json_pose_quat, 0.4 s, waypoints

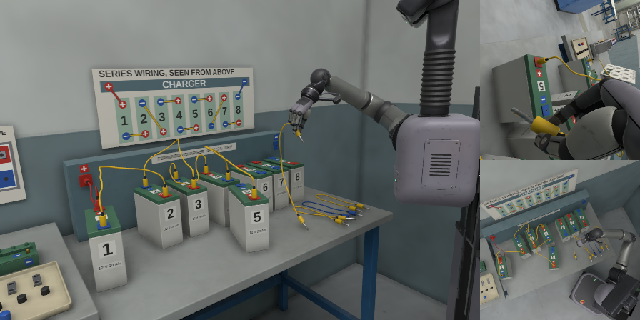R 418 -224 336, 25 -9 -96, 39 92 1, 5, tips 15 26 104, 13 49 106, 6 38 52, -9 36 47. Base. Camera 244 927 503, 31 -92 -22, -95 -31 -4
{"arm": {"position": [0.418, -0.224, 0.336], "rotation": [0.133, 0.199, 0.971, -0.020], "gripper": 0.005, "thumb": [0.015, 0.026, 0.104], "index": [0.013, 0.049, 0.106], "middle": [0.006, 0.038, 0.052], "ring": [-0.009, 0.036, 0.047]}, "base": [0.000, 0.000, 0.000]}

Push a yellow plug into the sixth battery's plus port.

{"arm": {"position": [0.439, -0.232, 0.438], "rotation": [0.348, 0.207, 0.911, -0.081], "gripper": 0.000, "thumb": [0.016, 0.036, 0.101], "index": [0.015, 0.039, 0.102]}}
